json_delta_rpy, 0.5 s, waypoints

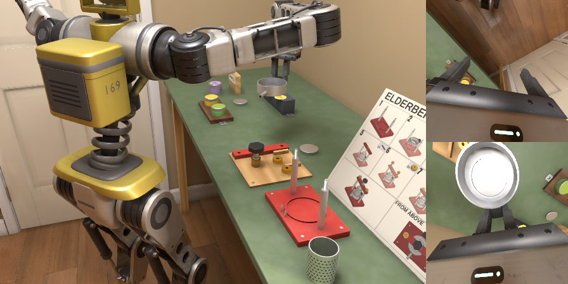R 488 -243 1011, 0 0 -100, 1 100 0, 23. L 316 252 1094, 0 0 -100, 0 100 0, 110. Base. Camera -631 -700 1417, 75 48 -46, 53 -85 -3

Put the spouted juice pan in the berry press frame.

{"right": {"position": {"x": 0.7, "y": 2.7, "z": 1.3}, "rotation": {"roll": -0.1, "pitch": 0.2, "yaw": 0.0}, "grip": 0.12}, "left": {"position": {"x": -0.6, "y": 1.4, "z": 0.0}, "rotation": {"roll": -0.1, "pitch": -0.1, "yaw": 0.0}}, "base": {"forward": -8.5, "left": 0.4, "turn_left": -4.3}}
